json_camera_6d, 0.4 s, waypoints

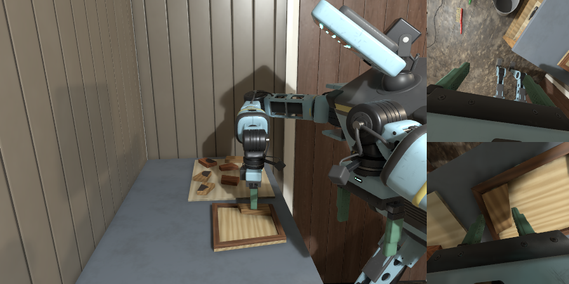R 135 194 1070, 4 96 28, -17 29 -94, 56. L 282 165 605, 4 96 29, -29 -26 92, 110. Base. Camera 545, -4 -96 -28
{"right": {"position": [0.135, 0.194, 1.070], "rotation": [0.985, 0.010, -0.169, -0.165, 0.285, -0.944], "gripper": 0.056}, "left": {"position": [0.282, 0.165, 0.605], "rotation": [-0.956, 0.121, -0.267, -0.290, -0.264, 0.920], "gripper": 0.110}, "base": [0.000, 0.000, 0.000]}

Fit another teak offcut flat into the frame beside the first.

{"right": {"position": [0.110, 0.134, 1.140], "rotation": [0.970, 0.033, -0.239, -0.239, 0.286, -0.928], "gripper": 0.065}, "left": {"position": [0.282, 0.165, 0.605], "rotation": [-0.956, 0.121, -0.267, -0.290, -0.264, 0.920], "gripper": 0.110}, "base": [0.000, 0.000, 0.000]}
